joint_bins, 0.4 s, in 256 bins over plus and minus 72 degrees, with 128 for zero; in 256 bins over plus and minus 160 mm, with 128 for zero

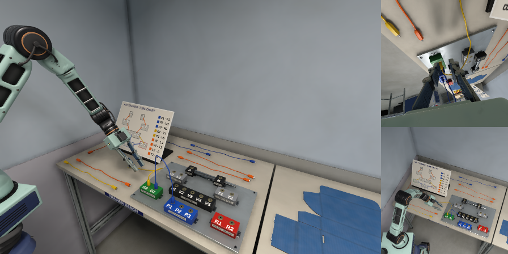R joints 31 31 9 121 -70 45 150, 372 -331 113, -12 -60 -79, 93 -36 13, 28. Torso joints 410. Base. Camera -304 -673 617, 91 13 -39, 15 -99 2

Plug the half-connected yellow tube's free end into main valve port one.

159 139 158 102 176 122 63 86 128 128 128 128
